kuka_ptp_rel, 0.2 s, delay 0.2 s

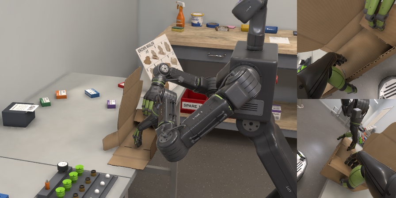R joints 32 30 -27 100 80 -85 -51, 431 -100 911, 2 17 -98, 2 98 17, 50, tips 15 14 124, 21 78 125, 4 80 125, -12 75 122, -27 77 109. L joints 47 34 -67 121 32 -97 69, 397 96 876, -18 4 -98, -98 2 18, 88, tips 16 7 124, 20 -96 126, 4 -97 125, -12 -94 122, -27 -95 107. Torso joints 450. Base. Camera -28 1659 1704, 25 -90 -36, -96 -27 1

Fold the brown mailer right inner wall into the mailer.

R: PTP_REL {A1 0.87, A2 -0.14, A3 -1.69, A4 0.08, A5 -2.27, A6 -0.76, A7 1.08}
R: GRIP(37.4)
R: SET_thumb({thumb_x -0.4, thumb_y 1.2, thumb_z 0.1})
R: SET_index({index_x 0.0, index_y -1.2, index_z 0.0})
R: SET_middle({middle_x 0.0, middle_y -1.4, middle_z -0.1})
R: SET_ring({ring_x 0.0, ring_y -1.9, ring_z 0.0})
R: SET_little({little_x 0.0, little_y -1.4, little_z 0.0})
L: GRIP(88.4)
